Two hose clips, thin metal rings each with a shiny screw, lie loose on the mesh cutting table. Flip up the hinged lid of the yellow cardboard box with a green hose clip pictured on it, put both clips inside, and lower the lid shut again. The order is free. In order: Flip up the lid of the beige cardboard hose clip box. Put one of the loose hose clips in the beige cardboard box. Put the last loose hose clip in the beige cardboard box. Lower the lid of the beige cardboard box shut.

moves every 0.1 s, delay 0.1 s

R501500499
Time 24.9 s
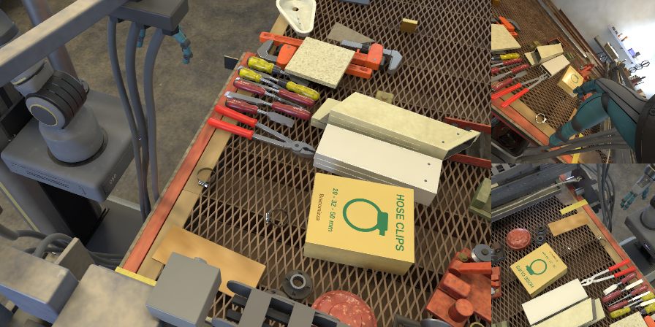C554 R465632408500600500594500465081t513490603i518589604m503590605e372620432

R504503496500500499500t500506501i500494501m500494500
R508509492499500496500t500511501i500489501m500488500
R517518483497501492500t500511501i500488501m500488500
R527529474494502487500i500495500m500498500
R535537466493503484500t500511501i500494501m500498500
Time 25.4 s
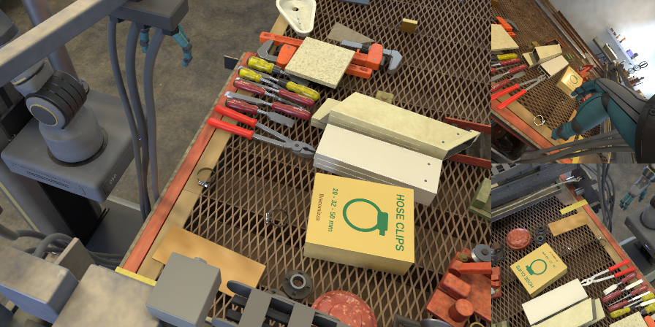C554 R468635406505600499593495465065t513500605i518577606m503578605e371620432

R540543461492503482500t500502500i500499500m500497500
R542545460491503481500t500502500i500497500m500495500
R543547460491502480500t500500499i500501500m500499500
R544548462491502479500t501516499i500491500m500495500
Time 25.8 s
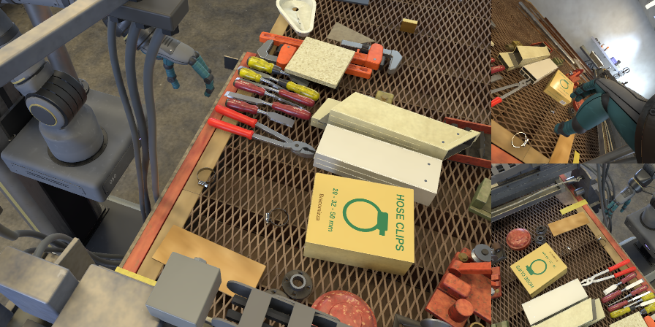C554 R481648394522597490590476463058t513505605i518574606m503576605e374619432

R544548463491502479500t500500499i500500499m500498500
R545548465491503479500t500506500i500496500m500495500
R546548467490503480500t499492500i500504500m500501500
R548549469490503480500i500502500m500501500
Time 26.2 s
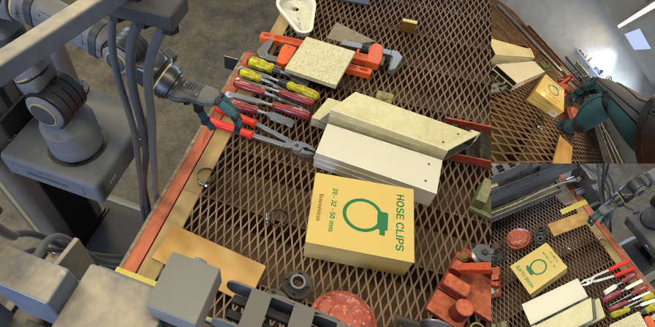C554 R495662383542589481581454464048t513511604i518571606m504572605e385616429

R548549470490503479500t500494500
R548549471491503479500
R548549472490503479500
R549549473490503480500
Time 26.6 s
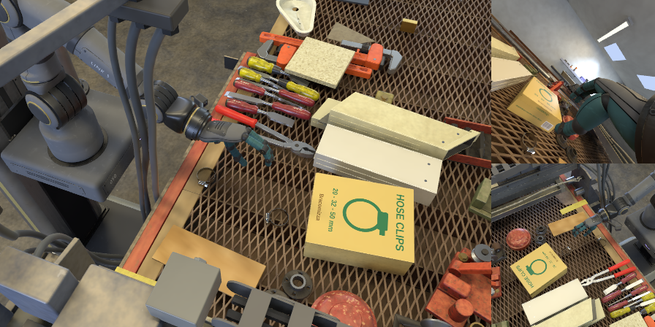C554 R511676374559575471568434468056t513505605i518573606m503574605e407616418

R549549475490503480500
R543544479491503482500
R534536483493503486500
R522524489495502490500
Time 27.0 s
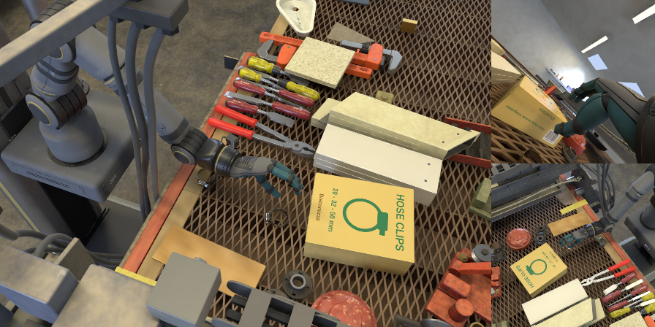C554 R526690366571559463553419473056t513505605i518573606m503574605e430628406

R512513494
hold
hold
hold
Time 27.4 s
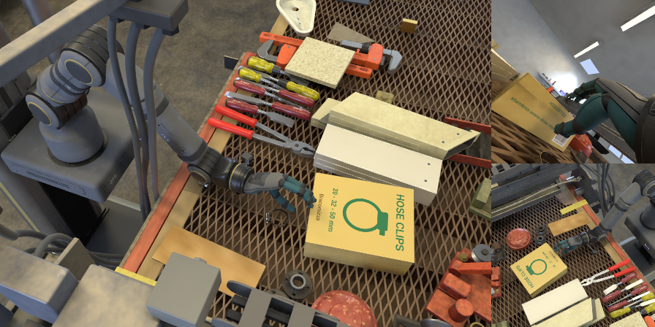C554 R530695364575553460547415475056t513505605i518573606m503574605e434632403

R501500499
R504500498
R509501497
R515502496
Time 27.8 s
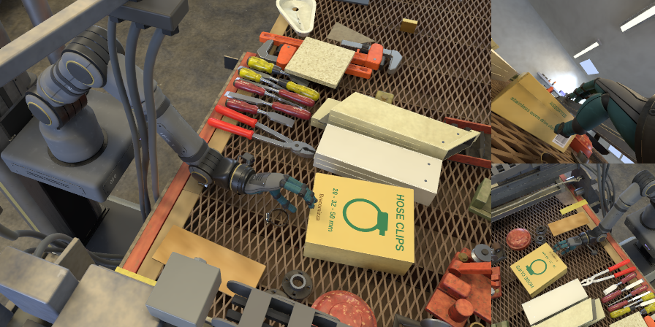C554 R531695364575553460547415475056t513505605i518573606m503574605e434632403

R519502495
R519502495
R517501495
R511494497
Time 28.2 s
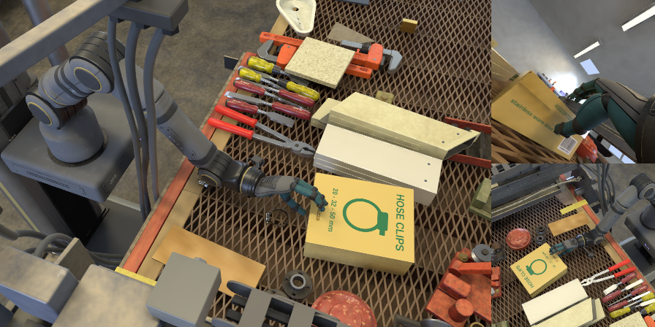C554 R537695363575553460547415475056t513505605i518573606m503574605e437635402

R506486498
R502476499
R501471499
R504465498t500501500
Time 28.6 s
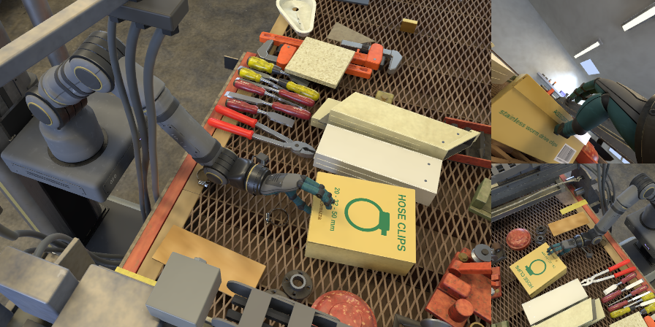C554 R539691362575553460547415475057t513504604i518573606m503574605e437635403

R508459498
R514451497
R518444496t500502500
R523439494
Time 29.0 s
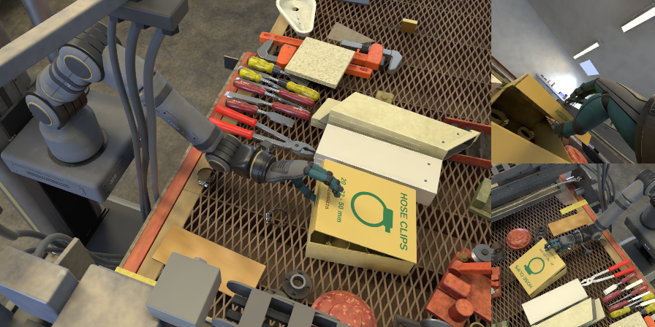C554 R542679362575553460547415475057t513504604i518573606m503574605e433631405

R528437493500500499500
R533438493498498497500
R538441492497497494500
R540449491496497493500t500499500
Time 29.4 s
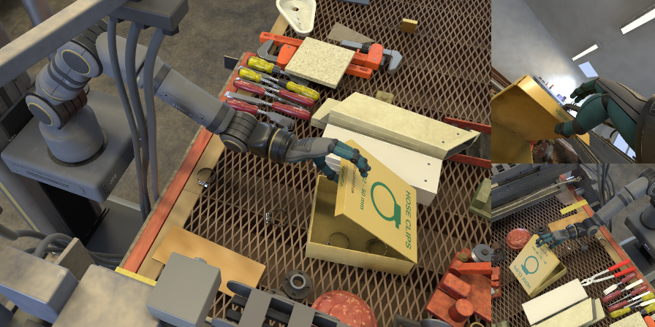C554 R552657360576551460545414477056t513505604i518573606m503574605e433630406

R541457490497498494500
R537468491
R530477493499499497500
R519486496t500501500
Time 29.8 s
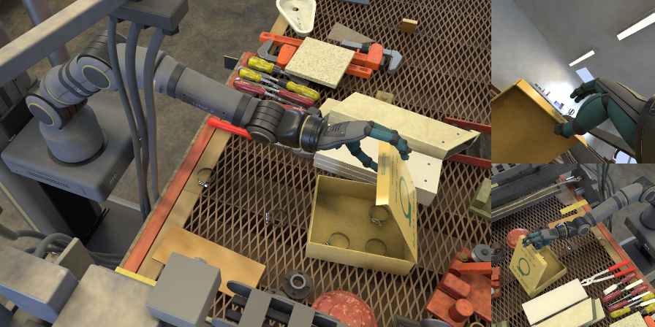C554 R564645357579546461542411479057t513504604i518573606m503574605e442638404

hold
R503497499
hold
hold
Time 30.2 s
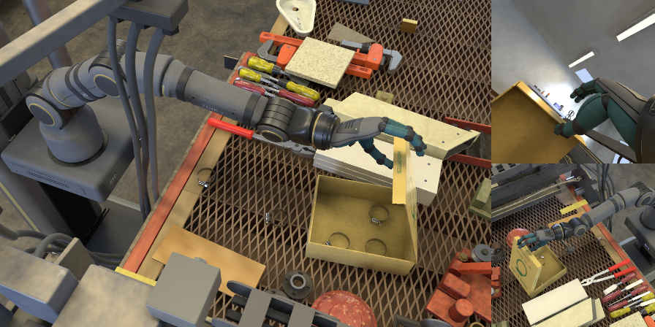C554 R567644357580545461541411480057t513504604i518573606m503574605e444641404

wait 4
R499499499
hold
hold
hold
R492501504501501503500
R483503509503501506500
R467506518506501512500
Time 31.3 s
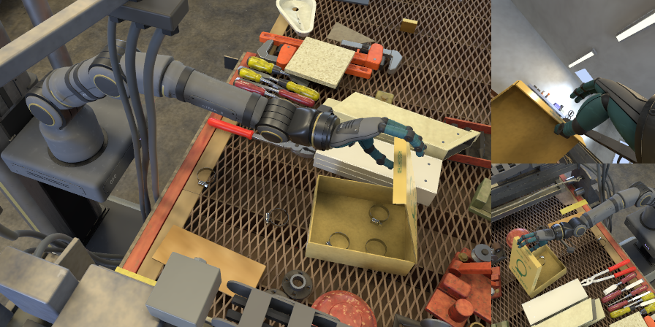C554 R566644357579546461541411479056t513505604i518573606m503574605e442638405

R453511524508501517500
R442517527509500520500
R437523528509498522500
R436528526509496523500
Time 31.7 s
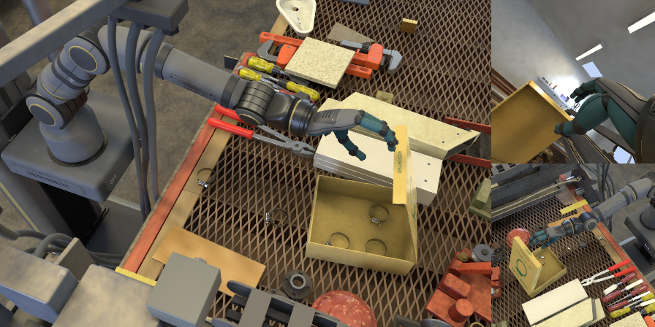C554 R552648364570561464555421473056t513505604i518573606m503574605e428625412

R437531526509494523500
R437533524509493523500
R437534523509493523500
R437534524508493523500
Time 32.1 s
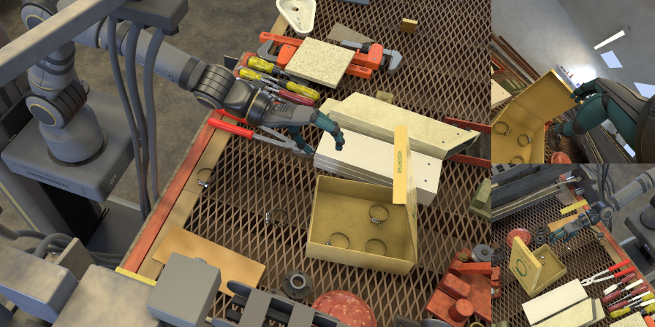C554 R534656371558577472571436471056t513505604i518573606m503574605e416619416

R437534524508493523500
R438535524508492523500
R438535523509492523500
R439535524509492524500
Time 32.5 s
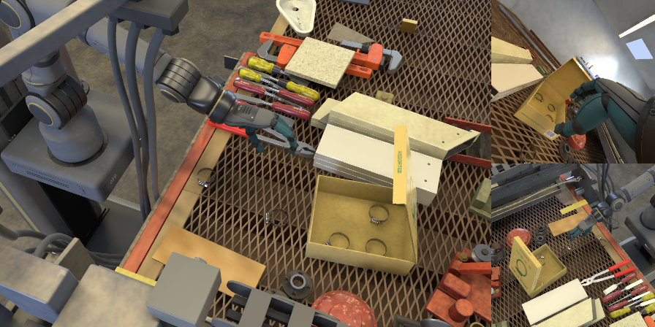C554 R512668380537591484587460473056t513505604i518573606m503574605e400615423

R439535524509493523500
R440538523508494523500
R444542521508497521500
R454549518507502518500
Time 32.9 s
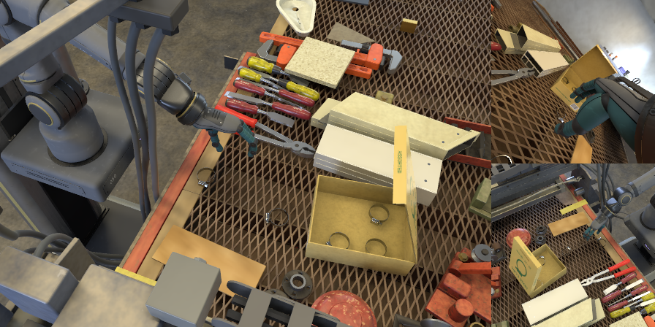C554 R492680388516599494596483477056t513505604i518573606m503574605e391615427

R465555514506507514500
R478551508504510509500
R488542504502510505500
R495526501501507502500
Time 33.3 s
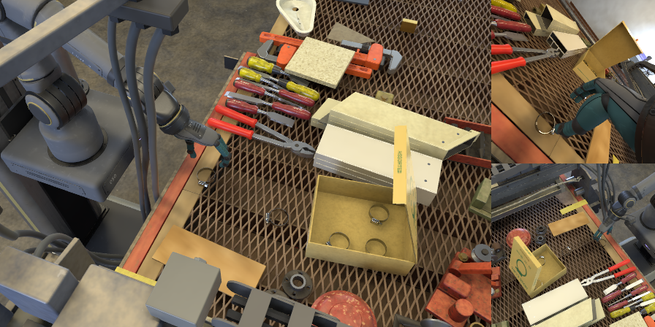C554 R481694392502600499596498472056t513505604i518573606m503574605e390615428

R499514500
hold
hold
hold
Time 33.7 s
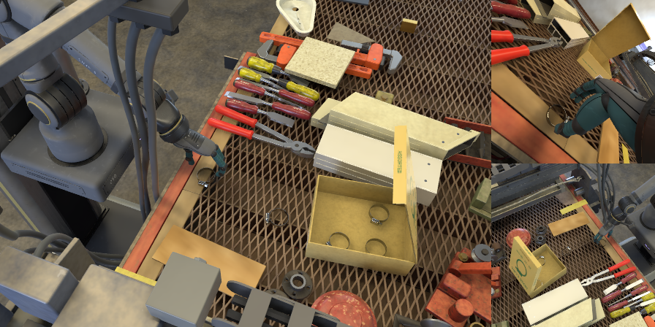C554 R480700393500600500594500466056t513505604i518573606m503574605e393615428

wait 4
R501500499500501500500
hold
hold
hold
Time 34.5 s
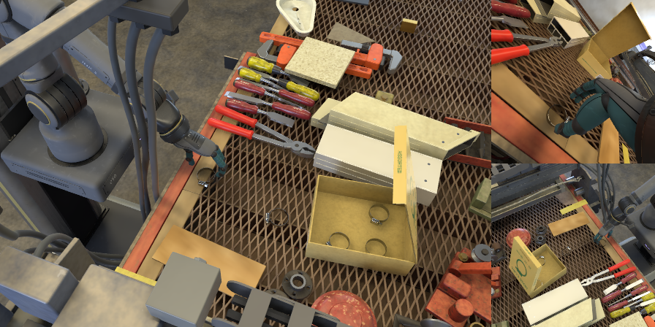C554 R480701393500600500594500465056t513505604i518573606m503574605e393615428

hold
R500504500
R500509500
R500515500
R500519500
